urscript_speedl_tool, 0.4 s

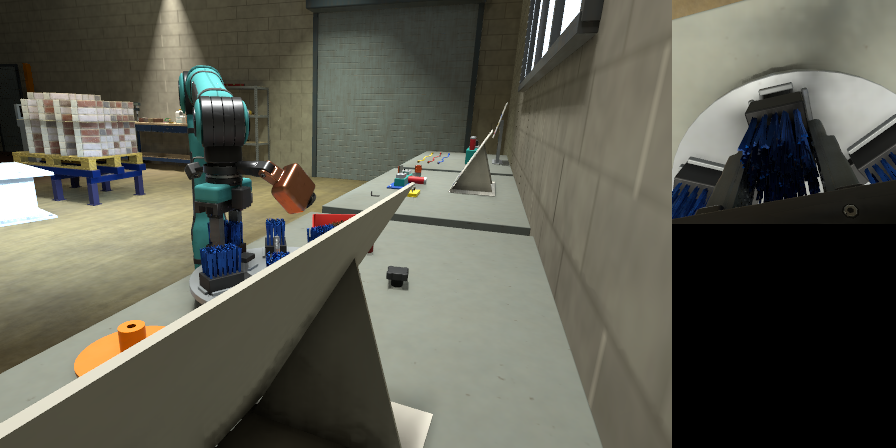R -195 244 725, 0 100 0, 35 0 94, 41. Camera 331, 1 26 97, 100 -2 0

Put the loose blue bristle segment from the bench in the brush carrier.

speedl(in_tool([0.001, 0.003, 0.002, 0.00, 0.00, 0.00]), a=5)
rq_move(188)
